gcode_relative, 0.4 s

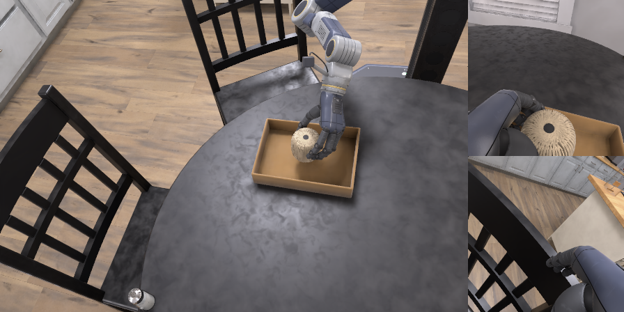R 430 22 261, 3 6 -100, 76 -65 -2, 96, tips 15 -12 123, 21 106 124, 4 106 125, -13 107 122, -28 104 102. L 244 673 93, 55 35 -76, 53 -85 0, 65, tips 16 -11 125, 21 -90 126, 4 -91 125, -13 -86 122, -27 -87 110. Camera 141 1207 894, 29 -48 -83, -95 -26 -18

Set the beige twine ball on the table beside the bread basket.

T2 G91 G1 X-0.2 Y12.3 Z25.4 A0.0 B0.0 C0.0 S50.0
